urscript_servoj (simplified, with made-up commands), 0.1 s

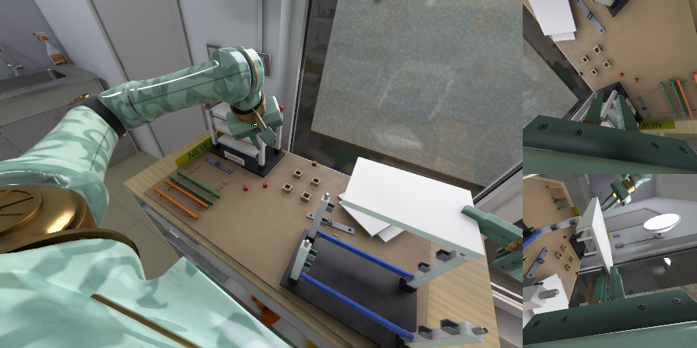R joints 65 63 -81 98 -10 45 -33, 489 -162 330, 28 96 -1, 0 1 100, 4. L joints 77 62 -61 126 109 -115 -38, 446 273 343, 42 0 -91, -64 71 -30, 24. Torso joints 451. Base. Head 34 45. Camera 101 46 641, 58 40 -71, 57 -82 0
right: servoj([1.1349, 1.0922, -1.4135, 1.7183, -0.1737, 0.7908, -0.5806])
right: rq_move(247)
left: servoj([1.3430, 1.0802, -1.0636, 2.2001, 1.9018, -2.0134, -0.6709])
left: rq_move(199)
set_torso([0.451])
set_base([0.000, 0.000, 0.0000])
set_head([0.6011, 0.7852])

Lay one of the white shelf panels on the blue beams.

right: servoj([1.0370, 1.2097, -1.3744, 1.8999, -0.1248, 0.7483, -0.6485])
right: rq_move(255)
set_base([0.000, 0.000, 0.0001])
